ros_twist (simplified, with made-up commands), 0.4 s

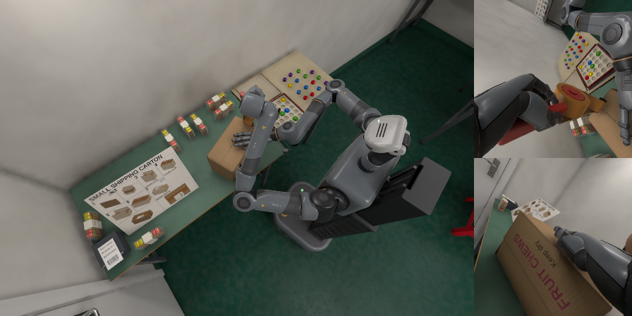R 502 128 942, 33 31 -89, 66 60 46, 26, tips 54 104 74, 33 142 98, 6 151 104, -22 142 99. L 568 68 1190, 52 0 -85, -4 100 -2, 16, tips 20 -28 124, 25 -63 124, 6 -59 121, -13 -52 116. Base. Camera 208 538 1968, 27 -29 -92, -76 -65 -2

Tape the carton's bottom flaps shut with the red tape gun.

right_twist: {linear: {x: -0.174, y: -0.080, z: 0.011}, angular: {x: -0.01, y: 0.00, z: -0.04}}
right_gripper: {position: 0.028}
right_thumb: {thumb_x: 0.003, thumb_y: 0.000, thumb_z: 0.000}
right_index: {index_x: 0.000, index_y: 0.004, index_z: -0.005}
right_middle: {middle_x: 0.000, middle_y: 0.002, middle_z: -0.004}
right_ring: {ring_x: 0.000, ring_y: 0.005, ring_z: -0.006}
left_twist: {linear: {x: -0.019, y: 0.116, z: -0.001}, angular: {x: 0.00, y: 0.00, z: 0.00}}
left_gripper: {position: 0.001}
left_thumb: {thumb_x: 0.000, thumb_y: 0.000, thumb_z: 0.000}
left_index: {index_x: 0.000, index_y: 0.000, index_z: 0.000}
left_middle: {middle_x: 0.000, middle_y: 0.000, middle_z: 0.000}
left_ring: {ring_x: 0.000, ring_y: 0.000, ring_z: 0.000}
cmd_vel: {linear: {x: 0.000, y: 0.000}, angular: {z: 0.000}}
